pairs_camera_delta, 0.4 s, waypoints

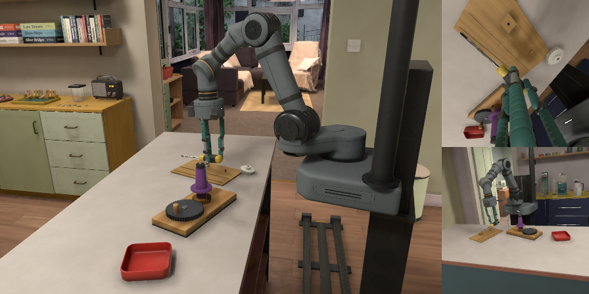R -28 33 1220, 6 97 25, 59 -24 77, 39. Base. Camera 520, -2 -94 -33

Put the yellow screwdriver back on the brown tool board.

position x=+1 y=+40 z=+26 rotation rx=+3.8 ry=-2.6 rz=+0.9 grip=-9 | base forward=+0 left=+0 turn_left=+0.0
